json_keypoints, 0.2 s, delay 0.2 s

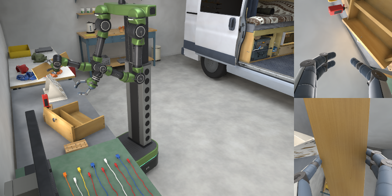R 496 -542 367, 5 -98 -18, 24 -17 96, 103, tips 0 -60 145, 12 60 146, -12 60 147. L 564 84 345, 76 -51 -40, -3 58 -81, 35, tips 0 27 145, 12 -26 146, -12 -26 146. Base. Camera 1326 1597 1045, -63 -64 -43, -71 70 -1
{"right": {"points": [490.1, -424.1, 389.3, 481.3, -531.7, 308.6, 510.5, -552.2, 425.9], "thumb": [0.0, -59.6, 145.0], "index": [11.5, 60.1, 146.5], "middle": [-11.5, 60.0, 146.7]}, "left": {"points": [473.0, 145.5, 392.8, 563.5, 99.8, 323.0, 565.2, 67.9, 367.9], "thumb": [0.0, 26.5, 145.0], "index": [11.5, -25.6, 146.3], "middle": [-11.5, -25.8, 146.2]}, "base": [0.0, 0.0, 0.000]}

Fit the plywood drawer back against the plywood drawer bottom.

{"right": {"points": [480.1, -403.5, 390.9, 481.4, -522.0, 333.7, 538.9, -516.3, 424.7], "thumb": [0.0, -4.5, 135.5], "index": [11.5, 14.5, 142.5], "middle": [-11.5, 15.1, 142.7]}, "left": {"points": [466.8, 100.3, 409.6, 528.5, 43.9, 319.1, 504.9, 1.8, 346.3], "thumb": [0.0, 27.1, 145.0], "index": [11.5, -25.7, 146.2], "middle": [-11.5, -25.9, 146.1]}, "base": [-0.2, 0.1, 0.000]}
